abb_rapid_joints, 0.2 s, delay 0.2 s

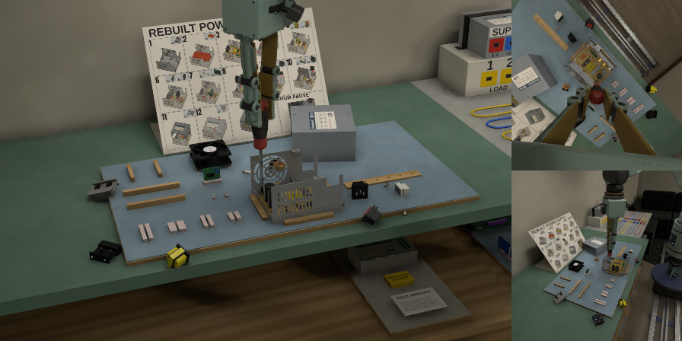R joints -38 52 54 -1 73 -154, 831 616 214, 3 0 -100, -21 98 0, 30. Torso joints 67. Base. Camera -223 1558 816, 67 -59 -46, -67 -74 -3
MoveAbsJ [-37.9,51.9,54.3,-0.9,72.5,-154.1], vmax, fine, tool0;
g_MoveTo 30.5;
Set_torso [66.6];
Set_base [0.0,0.0,0.0];

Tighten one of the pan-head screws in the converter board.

MoveAbsJ [-37.9,52.1,54.4,-1.0,72.3,-152.6], vmax, fine, tool0;
g_MoveTo 21.1;
Set_base [0.1,0.1,0.0];
